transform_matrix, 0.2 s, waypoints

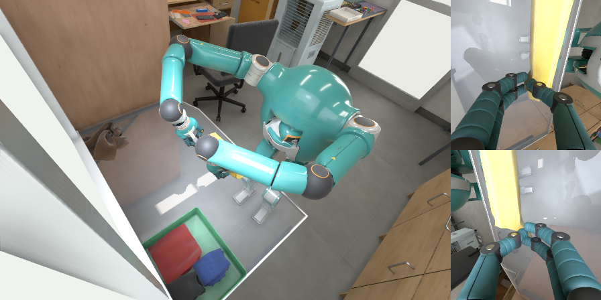R 426 -221 886, -45 3 -89, 89 -9 -45, 0, tips 0 -5 145, 12 5 147, -12 -3 144. L 439 -34 883, -43 4 -90, -90 10 43, 0, tips 0 9 146, 12 -5 147, -12 -4 147. Base. Camera 814 228 1574, -50 -38 -78, -71 69 12
right matrix: 0.098 0.889 -0.447 0.426 0.995 -0.093 0.031 -0.221 -0.014 -0.448 -0.894 0.886; gripper: 0.000; thumb: 0.000 -0.005 0.145; index: 0.012 0.005 0.147; middle: -0.012 -0.003 0.144
left matrix: -0.105 -0.896 -0.431 0.439 -0.994 0.097 0.041 -0.034 0.005 0.433 -0.901 0.883; gripper: 0.000; thumb: 0.000 0.009 0.146; index: 0.012 -0.005 0.147; middle: -0.012 -0.004 0.147
base: 0.000 0.000 0.000

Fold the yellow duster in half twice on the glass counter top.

right matrix: 0.097 0.891 -0.443 0.447 0.995 -0.094 0.030 -0.222 -0.015 -0.444 -0.896 0.880; thumb: 0.000 0.018 0.131; index: 0.012 -0.014 0.137; middle: -0.012 -0.015 0.137
left matrix: -0.105 -0.900 -0.423 0.460 -0.994 0.100 0.033 -0.036 0.012 0.424 -0.906 0.878; thumb: 0.000 -0.017 0.132; index: 0.012 0.014 0.137; middle: -0.012 0.016 0.137
